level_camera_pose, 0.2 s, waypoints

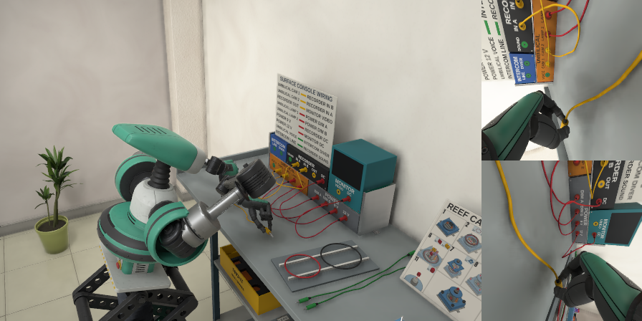R 96 904 1301, 32 67 -66, 90 0 43, 1, tips 15 35 124, 15 60 126, 7 44 64, -10 41 57, -21 41 52. L -67 904 1709, -29 68 67, -92 1 -40, 3, tips 15 -35 123, 16 -60 125, 6 -45 62, -10 -43 56, -22 -42 51. Base. Camera 948, 0 43 90, 100 0 0
R524726575532567434590500543001t500500500i500500500m500500500r500500500l500500500 L483726677471568567408501460003t500500500i500500500m500500500r500500500l500500500 B500500500

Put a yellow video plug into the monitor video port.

R524718576541567438584500555000t501509498i502489497m500501499r499501499l500501499 L486716677480568570404501472000t501496499i501505499
